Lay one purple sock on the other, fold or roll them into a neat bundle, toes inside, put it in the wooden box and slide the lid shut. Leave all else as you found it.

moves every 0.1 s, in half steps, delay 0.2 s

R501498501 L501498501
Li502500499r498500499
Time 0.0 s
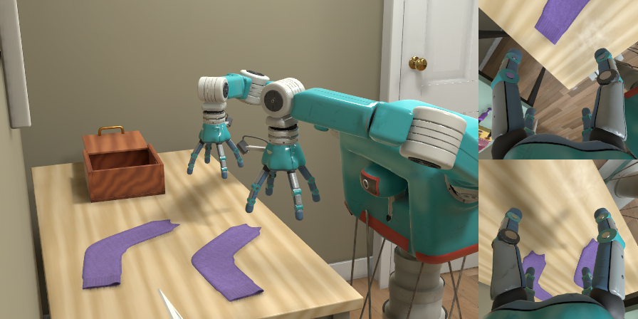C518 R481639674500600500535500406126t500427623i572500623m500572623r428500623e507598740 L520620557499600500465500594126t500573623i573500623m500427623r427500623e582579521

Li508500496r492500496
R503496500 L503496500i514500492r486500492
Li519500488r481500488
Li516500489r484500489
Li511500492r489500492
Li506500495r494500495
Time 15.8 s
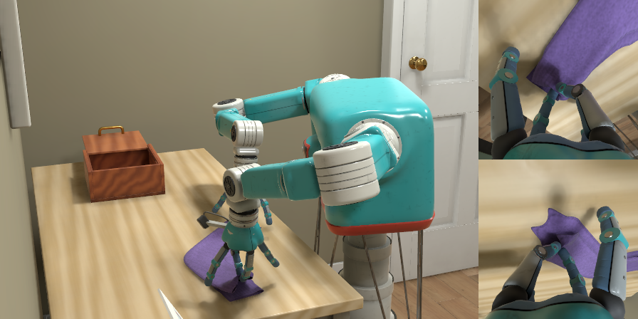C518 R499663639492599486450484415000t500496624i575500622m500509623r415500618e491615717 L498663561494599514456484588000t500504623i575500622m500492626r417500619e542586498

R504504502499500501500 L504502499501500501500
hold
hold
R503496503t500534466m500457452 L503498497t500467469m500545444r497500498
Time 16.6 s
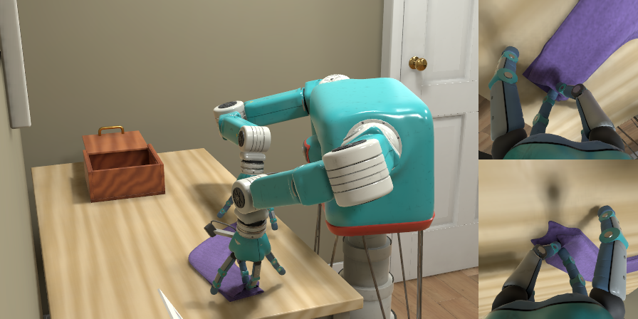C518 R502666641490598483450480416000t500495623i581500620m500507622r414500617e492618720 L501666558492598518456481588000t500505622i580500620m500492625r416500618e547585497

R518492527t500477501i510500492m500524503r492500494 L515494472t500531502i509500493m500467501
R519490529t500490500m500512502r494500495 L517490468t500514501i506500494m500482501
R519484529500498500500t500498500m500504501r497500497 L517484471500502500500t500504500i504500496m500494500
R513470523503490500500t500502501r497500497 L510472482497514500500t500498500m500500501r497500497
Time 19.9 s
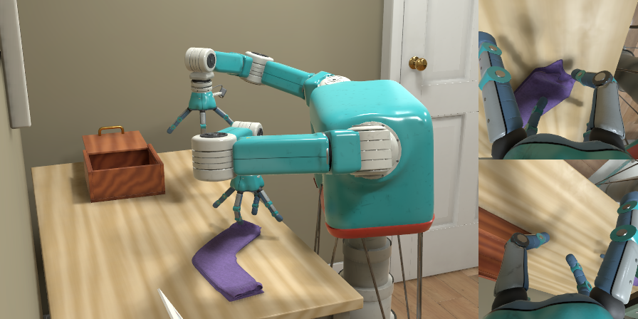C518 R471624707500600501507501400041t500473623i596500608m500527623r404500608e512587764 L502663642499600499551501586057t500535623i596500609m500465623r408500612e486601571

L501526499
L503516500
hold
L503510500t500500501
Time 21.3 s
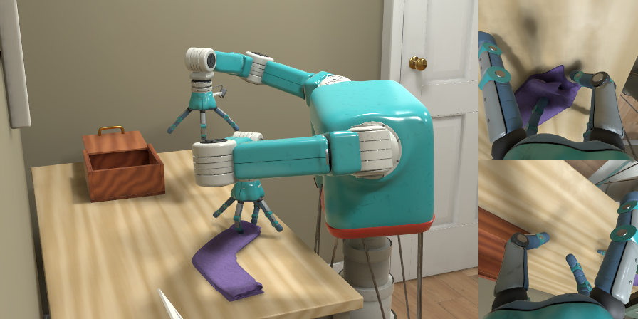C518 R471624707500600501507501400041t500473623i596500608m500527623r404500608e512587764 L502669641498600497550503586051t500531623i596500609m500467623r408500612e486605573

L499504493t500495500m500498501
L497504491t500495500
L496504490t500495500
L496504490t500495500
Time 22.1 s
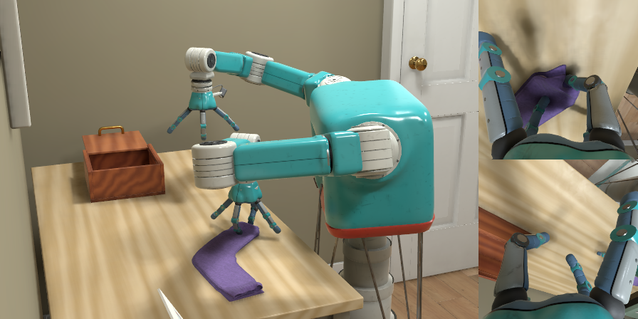C518 R471624707500600500507500400041t500473623i596500608m500527623r404500608e512587764 L500669639499600499551502586037t500521623i596500609m500471622r408500612e486605569

L497504491t500495500
L498506489t500495500
L498506489t500495500
L496506490t500495500
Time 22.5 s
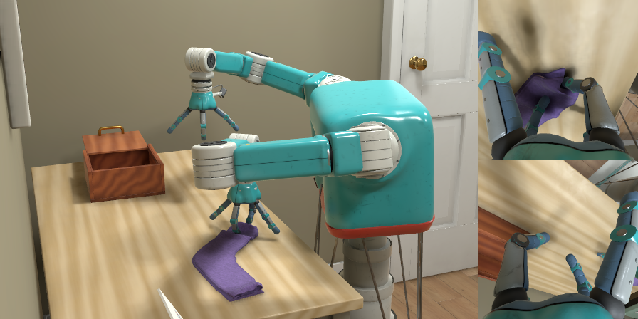C518 R471624707500600500507500400041t500473623i596500608m500527623r404500608e512587764 L500669638499600499551502586031t500515623i596500609m500471621r408500612e486605568

L496506490t500495500
L496506490t500495500
L497504491t500495500
Lt500495500
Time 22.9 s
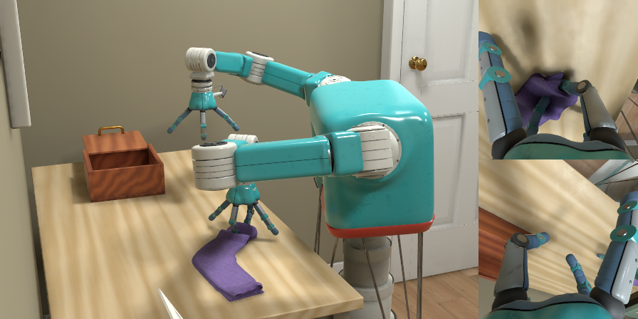C518 R471624707500600500507500400041t500473623i596500608m500527623r404500608e512587764 L499669637499600499551502586026t500510623i596500609m500471621r408500612e486604567

Lt500495500
Lt500495500
Lt500495500
Lt500495498m500502501
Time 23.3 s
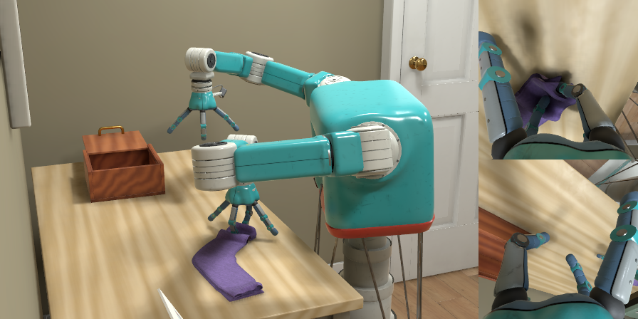C518 R471624707500600500507500400041t500473623i596500608m500527623r404500608e512587764 L499669636499600498551502586020t500504623i596500609m500471621r408500612e486604566

Lt500484488i498500502m500523492r498500498
L502504496t500474475i496500504m500538477r501500500
Lt500473472i494500505m500541469r503500503
Lt500476476i494500505m500537472r504500503
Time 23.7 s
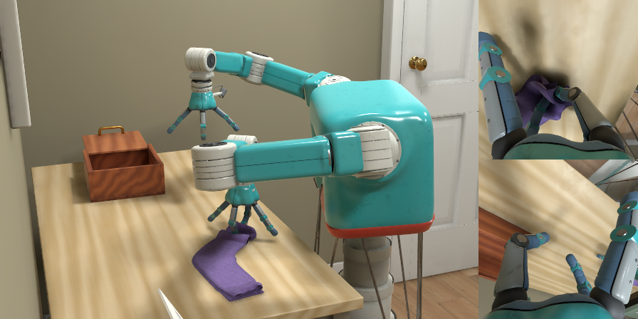C518 R471624707500600501507501400041t500473623i596500608m500527623r404500608e512587764 L499670636499600498550502586001t500494618i595500610m500479619r409500613e486605566

Li495500504r503500502
Li495500504r503500502
L501496499i495500503r504500503
L500486492506490500500i496500503m500538471r504500503
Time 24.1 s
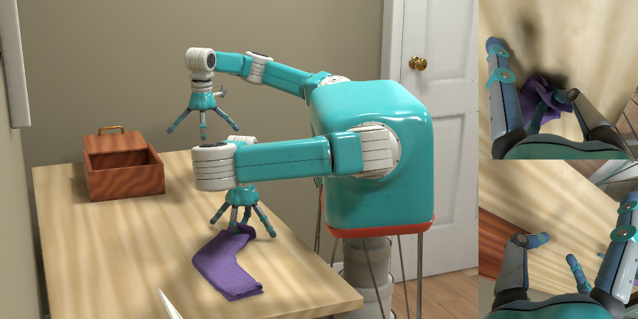C518 R471624707500600501507501400041t500473623i596500608m500527623r404500608e512587764 L499670636499600498551502586000t500493618i589500615m500479619r413500616e486605566

L499472482511478500500t500476475
L497454470516472499500i497500502r501500500
L496440460516472499500i499500501r499500499
L492432447516472499500m500538470
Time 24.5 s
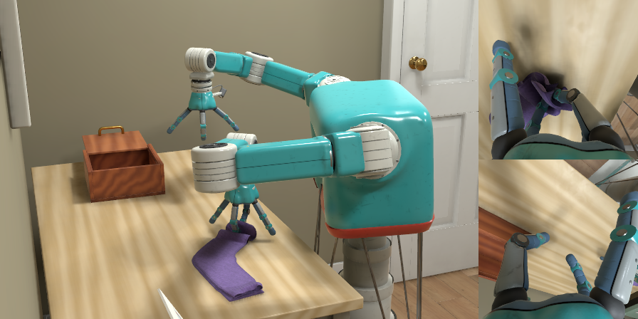C518 R471624707500600501507500400041t500473623i596500608m500527623r404500608e512587764 L498666633499600503541497591000t500493618i585500617m500480620r417500619e487604562

L489430436516470499500
L488434426516470499500
L487442422516472499500
L486460415516472499500
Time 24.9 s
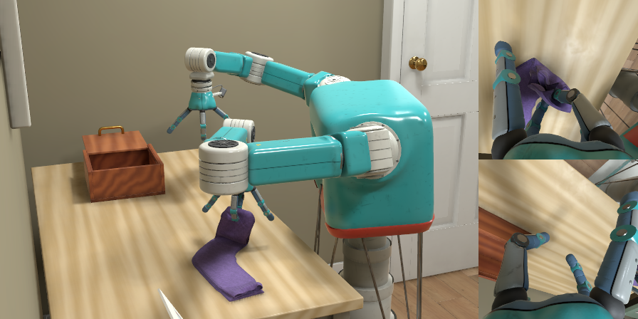C518 R471624707500600500507500400041t500473623i596500608m500527623r404500608e512587764 L496652622497599515521486597000t500493619i584500618m500480620r419500620e491598543

L485480408516472499500t500475474
L485506405516472499500
L485528410516470499500
L486546417516470499500
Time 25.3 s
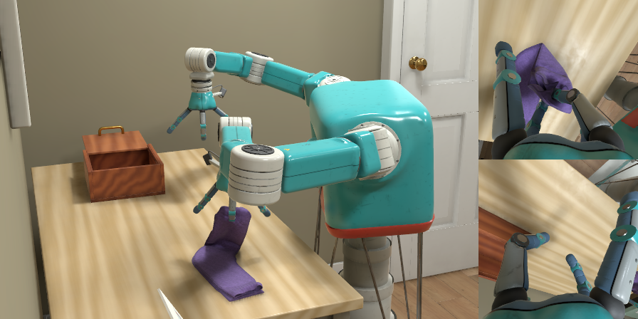C518 R471624707500600500507500400041t500473623i596500608m500527623r404500608e512587764 L492645603493596526500474596000t500493619i584500618m500480620r419500620e506594520

L488554423514472500500e587498443
L491554435514472500500
L493548449517472501500
L496540463517470501500
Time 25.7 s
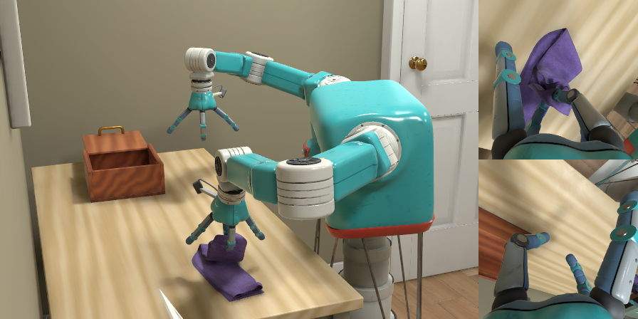C518 R471624707500600500507500400041t500473623i596500608m500527623r404500608e512587764 L489656586487593535480463591000t500493619i584500618m500480620r419500620e526594504

L498530474516472499500
L499516487510482499500
L500504497503492500500
L500498500
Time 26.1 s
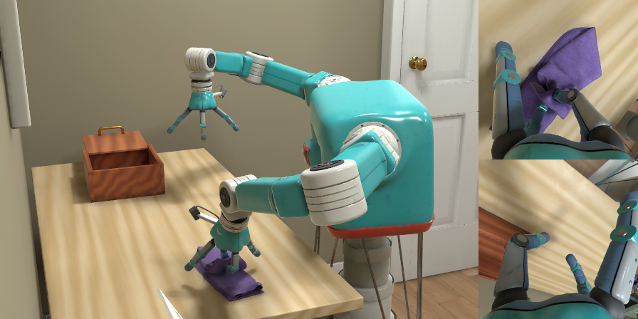C518 R471624707500600501507500400041t500473623i596500608m500527623r404500608e512587764 L488664578480588543463453580000t500493619i584500618m500480620r419500620e537595498

hold
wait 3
Lt500481480i502500498m500534476
Lt500501495i507500495m500516492r491500494
Lt500525503m500493502r486500490
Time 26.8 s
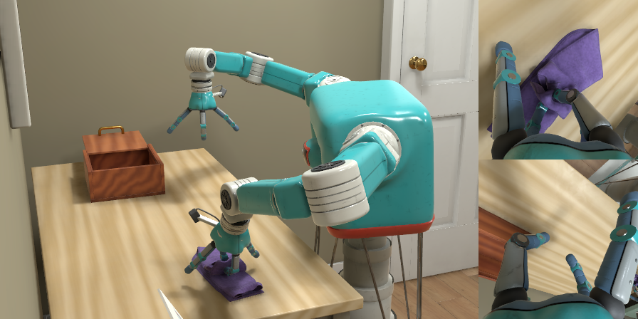C518 R471624707500600501507501400041t500473623i596500608m500527623r404500608e512587764 L488664578479588543461452579000t500493619i584500618m500480620r419500620e538595498

Lt500538505i512500490m500484504r488500491
Lt500539503i508500493m500478505r494500495
Lt500523501i506500495m500486503r496500496
Lt500508500i505500496m500495501r496500496
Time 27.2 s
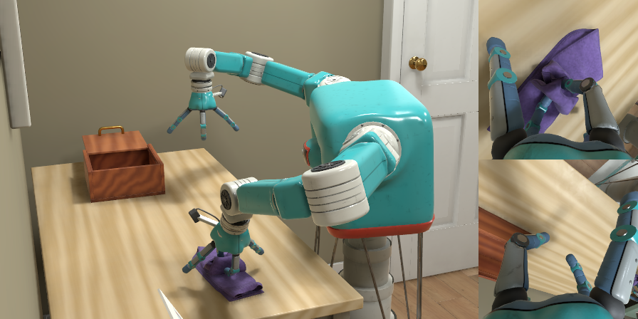C518 R471624707500600501507501400041t500473623i596500608m500527623r404500608e512587764 L488664578479588543461452579044t500527623i591500613m500470623r408500612e538595498

hold
L501496501497500497500
L501494501490500495500t500499500
L499492501485500492500
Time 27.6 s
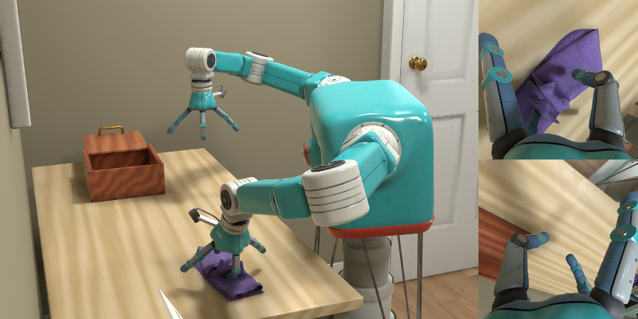C518 R471624707500600501507501400041t500473623i596500608m500527623r404500608e512587764 L488664578479588542461453579057t500535623i595500609m500465623r405500609e538595498

L500490503479500489500
L498490504474500486500
L498492507471500486500
L497492508469500485500
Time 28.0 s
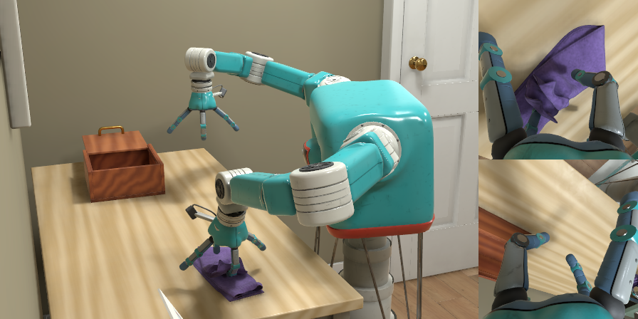C518 R471624707500600501507501400041t500473623i596500608m500527623r404500608e512587764 L487663579487595528458469585056t500535623i596500609m500465624r404500608e530596502

L495492510469500485500
L497492508472500488500
L500496506478500491500
L503496497486500494500
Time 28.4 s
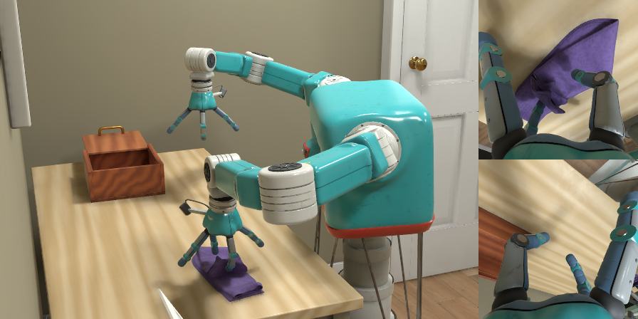C518 R471624707500600501507501400041t500473623i596500608m500527623r404500608e512587764 L487662580497600507456492589056t500535623i596500609m500465624r404500608e517598510

L509498486493500496500
L514498474
L520498465
L523496460
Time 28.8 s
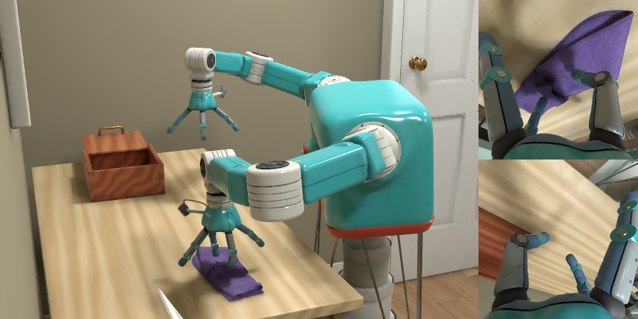C518 R471624707500600501507501400041t500473623i596500608m500527623r404500608e512587764 L488662577501600500456500590056t500535623i596500609m500465624r404500608e516598511

L526498454
L526498451
L527498450
L524492453
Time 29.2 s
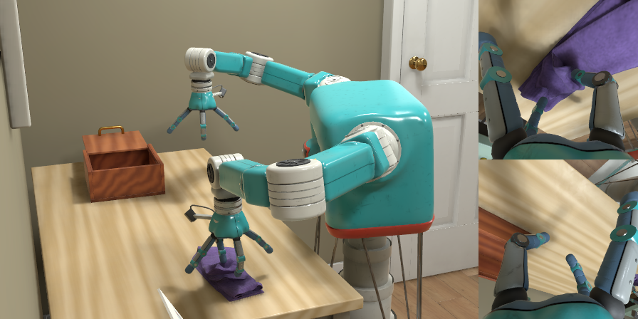C518 R471624707500600500507500400041t500473623i596500608m500527623r404500608e512587764 L492662569500600500456500590056t500535623i596500609m500465624r404500608e523596506

L521484458
L517480465
L515482472
L510488482
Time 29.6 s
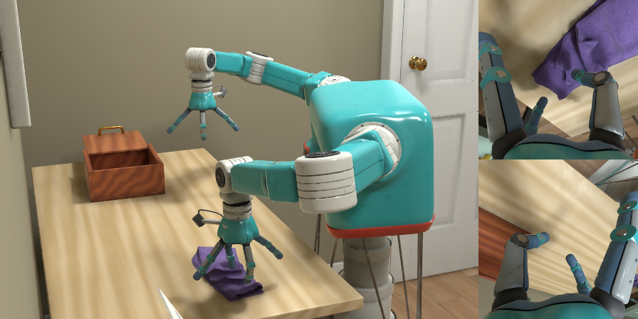C518 R471624707500600501507500400041t500473623i596500608m500527623r404500608e512587764 L497660559500600500456500590056t500535623i596500609m500465624r404500608e537589499

hold
hold
hold
hold
hold
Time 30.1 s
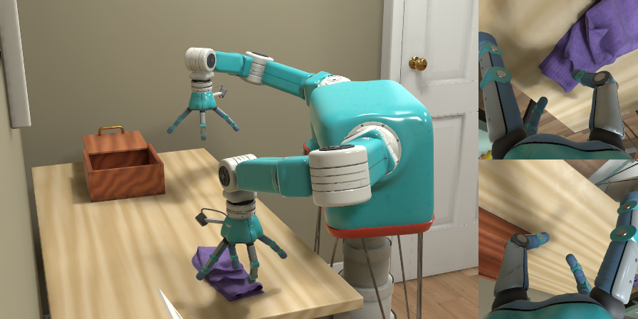C518 R471624707500600501507501400041t500473623i596500608m500527623r404500608e512587764 L498658556500600500456500590056t500535623i596500609m500465624r404500608e540588499

L501500499
L501516499501500501500
L503532497503500503500
L504542496503500503500
L504542496
L503534497501500501500
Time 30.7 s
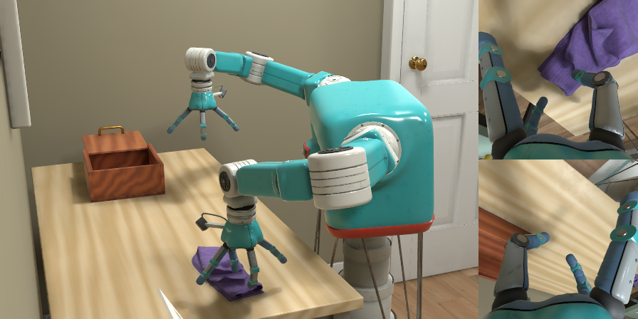C518 R471624707500600501507501400041t500473623i596500608m500527623r404500608e512587764 L498662556499600501456499590056t500535623i596500609m500465624r404500608e540589498

L503524500
L503514500
Lm500501500
L501510499t500501501
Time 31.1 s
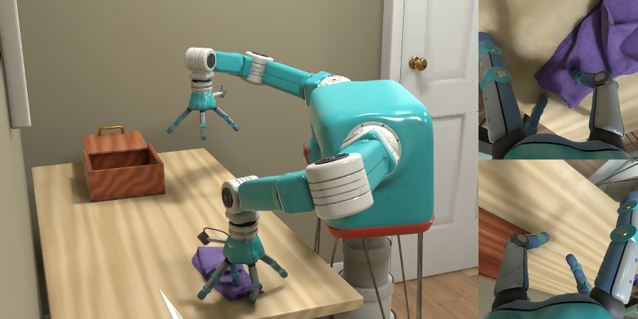C518 R471624707500600500507500400041t500473623i596500608m500527623r404500608e512587764 L499669556498600502456497590056t500534623i596500609m500465623r404500608e539592498

L501508499
hold
Lt500502501
Lm500502500
hold
L503506500t500497501m500505500
L501506501t500496501
L500506503
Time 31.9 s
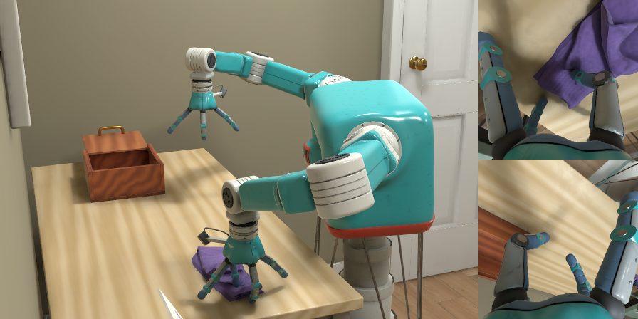C518 R471624707500600500507500400041t500473623i596500608m500527623r404500608e512588764 L499669556498600503456497590056t500534623i596500609m500464623r404500608e540592498

L500504503t500496500m500504500
L500504503t500496500m500504500
L500504506t500496500m500504500
L500504506t500497501m500504501
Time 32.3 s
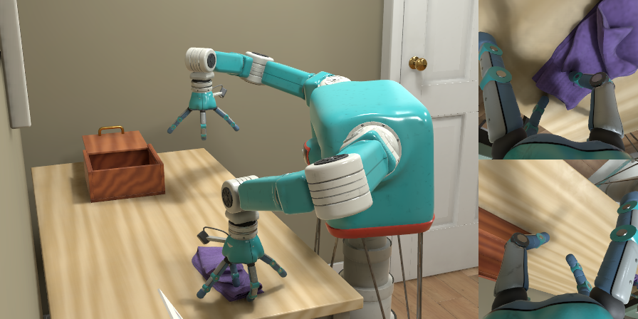C518 R471624707500600500507500400041t500473623i596500608m500527623r404500608e512588764 L498669557498600503456496590047t500530623i596500609m500469623r404500608e539592498

L498504504t500497501m500504500
L500504503t500497501m500505500
L500506506t500497501m500505500
L500504506t500497501m500505500
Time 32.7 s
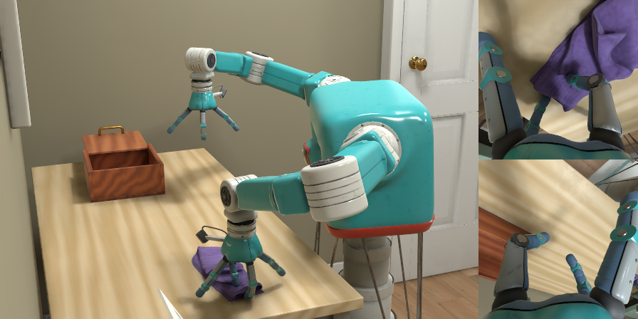C518 R471624707500600500507500400041t500473623i596500608m500527623r404500608e512587764 L497669558498600503456496590037t500524622i596500609m500473623r404500608e537593499

L498504504t500498501m500505500
L498504504t500498501m500505500
L500504506t500498501m500505500
L500506506t500498501m500505500
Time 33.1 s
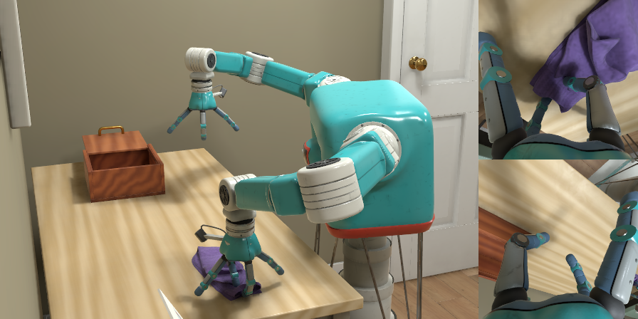C518 R471624707500600500507500400041t500473623i596500608m500527623r404500608e512587764 L497669559498600503456496590027t500518622i596500609m500478623r404500608e536594499

L498504504t500498502m500505500
L498504504t500499502m500505500
L500506506t500499502m500505500
L500506506t500498502m500506500
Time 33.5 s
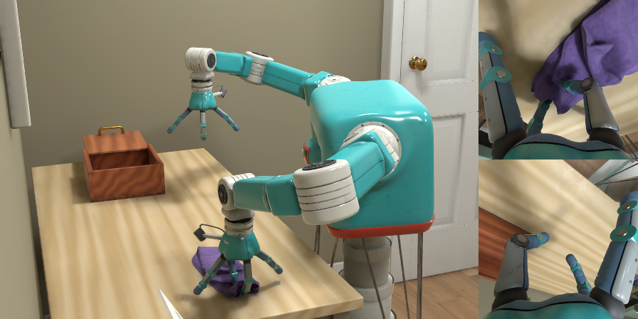C518 R471624707500600500507500400041t500473623i596500608m500527623r404500608e512587764 L496669561498600503456497590016t500512622i596500609m500483623r404500608e534595500

Lt500498502m500506500
Lt500498501m500506499
Lt500500501m500507499
Lt500503501m500508499
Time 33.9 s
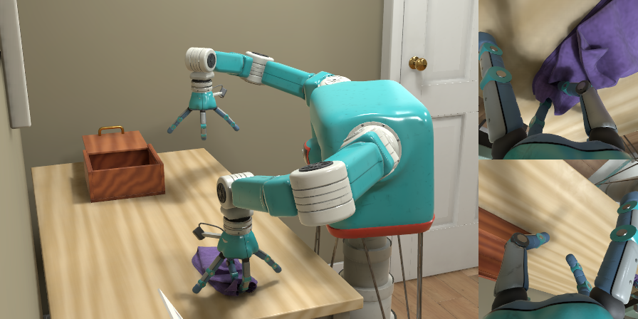C518 R471624707500600500507500400041t500473623i596500608m500527623r404500608e512587764 L496669562498600502456497590009t500508622i596500609m500486624r404500608e533596500

Lt500503501
L499496501499500499500m500509498
L495484510492500494500m500510500
L491468520483500491500m500510500
L486448532479500489500t500499499m500510499
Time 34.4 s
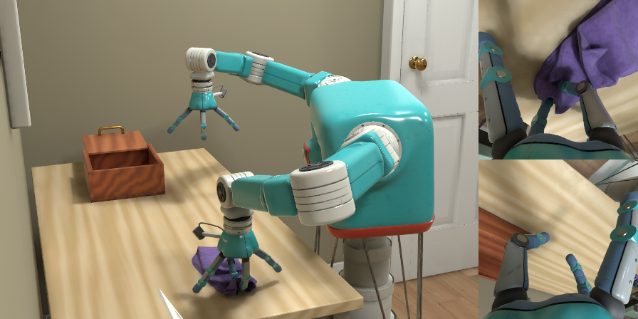C518 R471624707500600501507501400041t500473623i596500608m500527623r404500608e511588764 L495668562499600501456499590005t500510623i596500609m500491625r404500608e531596501

L479432545478500488500t500483490i499500501m500525480r501500501
L470428561478500488500t500471479i496500503m500539458r503500503
L464440575478500491500t500465469i494500505m500542440r505500504
L460474586478502491500t500467471i494500505m500544442r505500504e402486609
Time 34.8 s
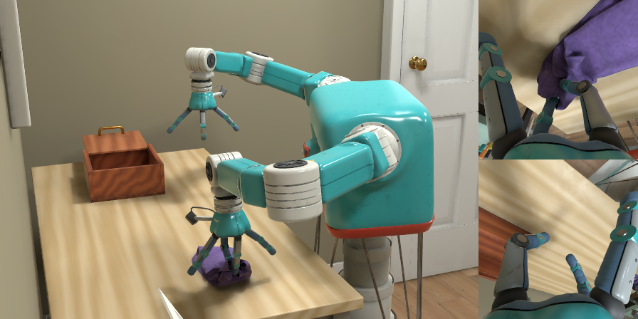C518 R471624707500600501507501400041t500473623i596500608m500527623r404500608e512587764 L492657569507599486456516589001t500510623i596500609m500496626r404500608e514596512

L460510586479502489500t500469472i495500504m500545443r505500504e413488617
L468534571479500489500i495500504r505500504e433492610
L477544552479500489500i495500504r506500504e452508592
L485538533480500491500r506500504e466502578
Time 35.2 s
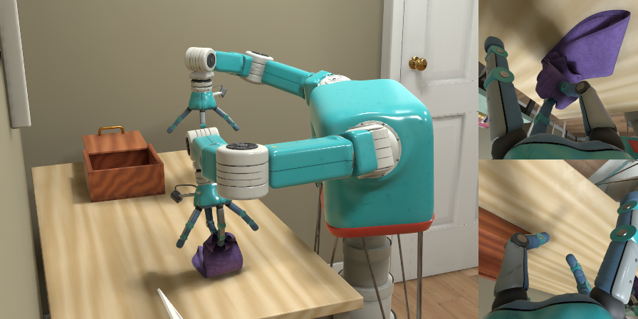C518 R471624707500600501507501400041t500473623i596500608m500527623r404500608e512587764 L483654587515594470459533585000t500507622i589500614m500494626r409500613e495594536

L492530521482500492500r506500504e477500563
L495514510489500497500r506500503e488500536
Lr506500503e497502508
Lr506500503
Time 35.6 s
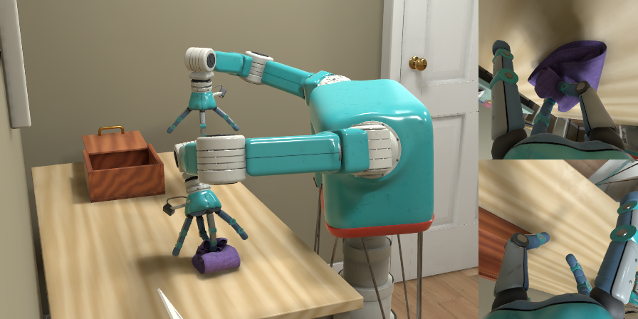C518 R471624707500600501507501400041t500473623i596500608m500527623r404500608e512588764 L480662593521588457461548579000t500507621i585500617m500494626r416500617e489595549

hold
Lr504500502
hold
L501500499
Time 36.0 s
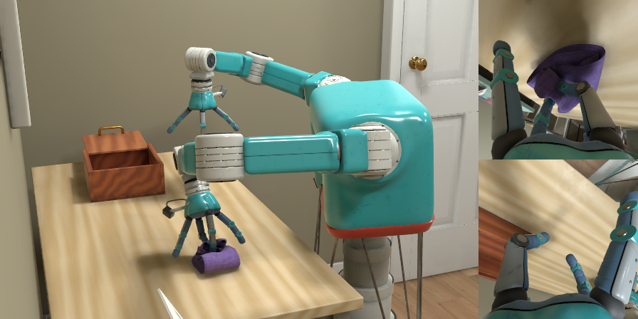C518 R471624707500600501507501400041t500473623i596500608m500527623r404500608e512587764 L480662593521588457461548579000t500507621i585500617m500494626r422500620e490595549

hold
hold
hold
hold
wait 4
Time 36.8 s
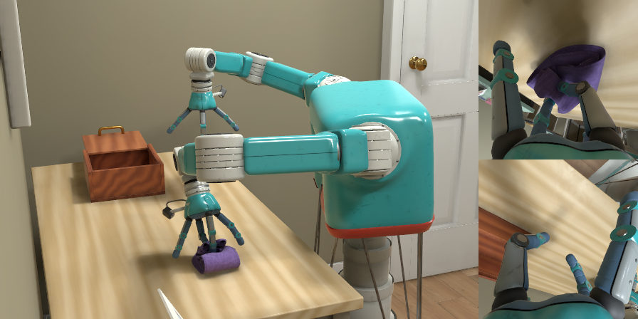C518 R471624707500600501507501400041t500473623i596500608m500527623r404500608e512588764 L480662593521588457461548579000t500507621i585500617m500494626r424500621e490595549

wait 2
Lt500473476m500543449r499500500
Lt500490491i504500497m500526475r492500496
Lt500517501i508500494m500497493r487500493
Lt500528502m500471498r482500489
Lt500531503i506500495m500466499
Lt500520501i504500496m500470502r491500493
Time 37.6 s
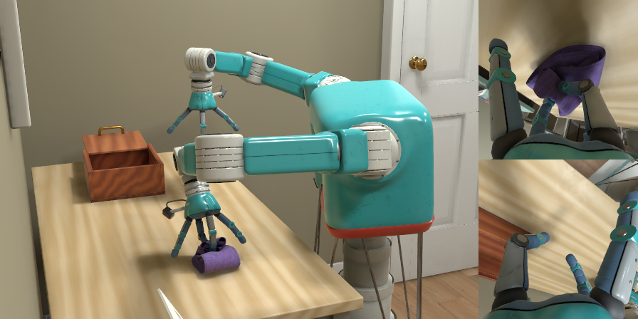C518 R471624707500600501507501400041t500473623i596500608m500527623r404500608e512588764 L480662593521588457461548579005t500514621i590500614m500495621r415500617e490595549

Lt500506500i503500497m500486500
Lm500497500
L501496501503500500500i504500496m500501500
L501494501508500503500t500492498i503500497m500513497r502500501
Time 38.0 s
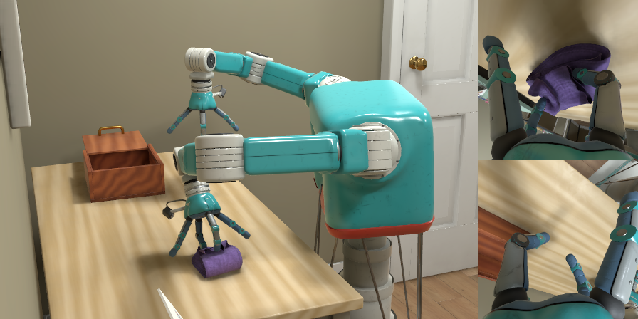C518 R471624707500600501507501400041t500473623i596500608m500527623r404500608e512588764 L480662593521588457461548579060t500537623i592500612m500464622r404500609e490595549

L503492497515500508500t500485496i500500499m500523493r504500504
L504492496522500512500t500485496i497500502m500523493r505500504
L503492494526500514500t500491498i496500503m500512497r505500504
L504492493529500514500t500512503i504500497m500483505r497500497
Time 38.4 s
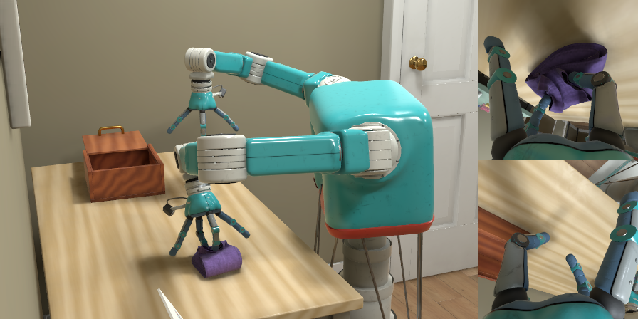C518 R471624707500600500507500400041t500473623i596500608m500527623r404500608e512588764 L480662593518592464460540582036t500527621i590500614m500478619r406500611e491594546

L506492492531500515500t500514504i507500495r495500496
L507492490531500515500
L507494490528500512500i503500497
L504496493524498511500i503500497
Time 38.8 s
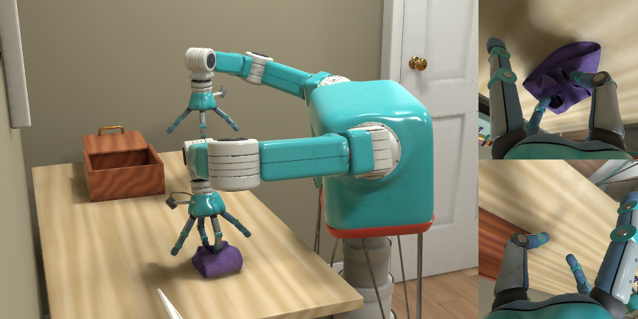C518 R471624707500600500507500400041t500473623i596500608m500527623r404500608e512588764 L481660592506599488457514589053t500534623i591500613m500468622r404500609e499593530

L501498501517498509500i503500497
L497498511i503500497
L489498524
L485498533
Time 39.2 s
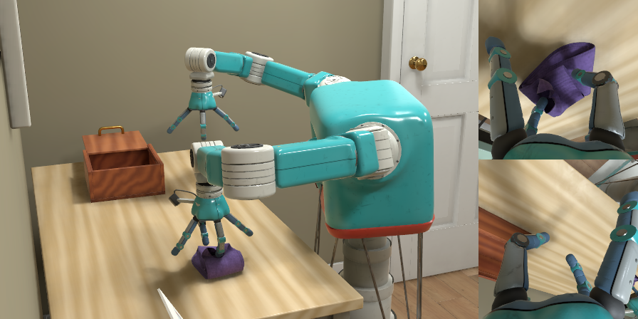C518 R471624707500600501507501400041t500473623i596500608m500527623r404500608e512588764 L481660592500600500456500590057t500535623i591500613m500465623r404500608e503593524

L482498539
L479496545
L477496549
L477498552
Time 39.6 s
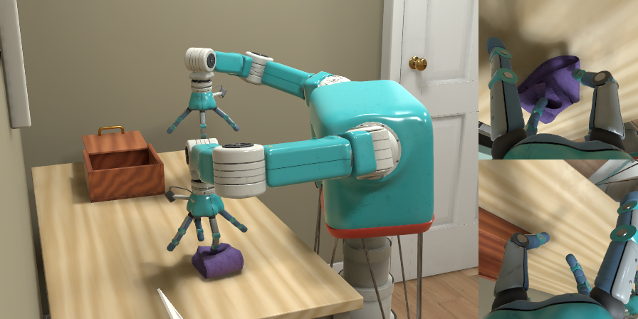C518 R471624707500600501507501400041t500473623i596500608m500527623r404500608e512588764 L477660599500600500456500590057t500535623i590500614m500465623r404500608e499595529

L479492547e477496546
L480480540
L486468529504516499500
L494460511511548498500
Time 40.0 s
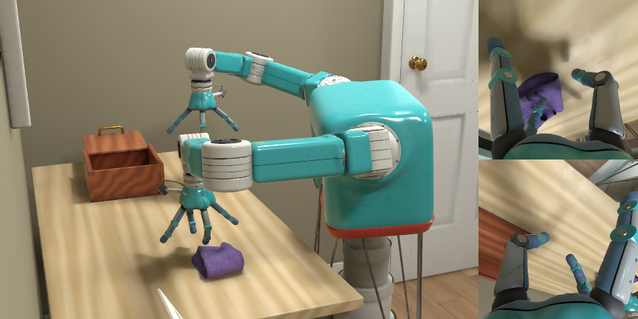C518 R471624707500600501507501400041t500473623i596500608m500527623r404500608e512588764 L472659610500600500456500590057t500535623i590500614m500465623r404500608e492595541

L502460484517574495500
L510466455519584494500
L515474434517584495500
L518486417517584495500
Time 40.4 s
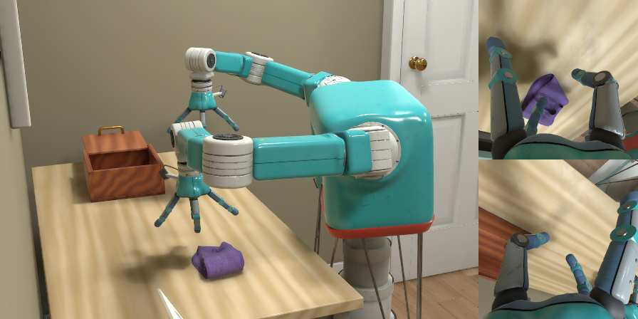C518 R471624707500600500507500400041t500473623i596500608m500527623r404500608e512588764 L471652610505600507493493599057t500535623i590500614m500465623r404500608e493593539

L520494413519584494500
L515498423519584494500
L512500442517586495500
L508506462517586495500e509514489
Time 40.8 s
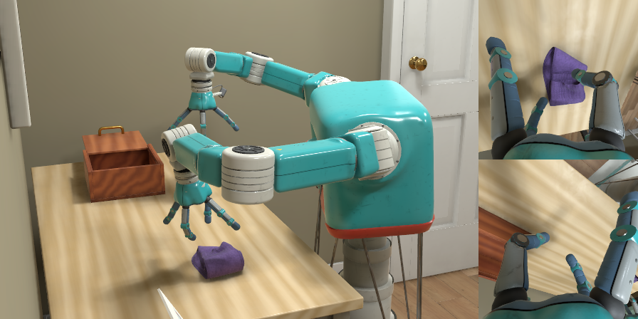C518 R471624707500600500507500400041t500473623i596500608m500527623r404500608e512588764 L475650593516598514550480584057t500535623i590500614m500465623r404500608e503595524

L505508479514570495500e499510501
L503506492507536496500
hold
hold
